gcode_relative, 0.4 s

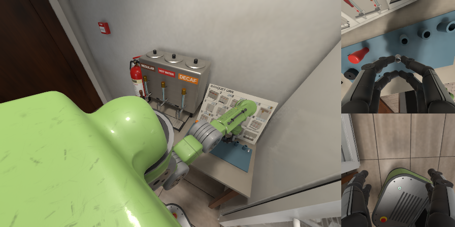R 224 -234 436, -3 -15 -99, -89 -45 9, 126, tips 18 -74 147, 18 74 147, -18 74 147, -18 -74 147. L 591 247 836, -13 -2 -99, 11 -99 0, 9, tips 19 11 147, 18 -13 147, -18 -5 145, -18 8 145. Base. Head 58 46. Camera 75 69 1499, 37 59 -72, 85 -53 0

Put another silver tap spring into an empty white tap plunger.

T2 G91 G1 X-18.0 Y46.6 Z13.5 A2.1 B-1.5 C-15.9 S0.0
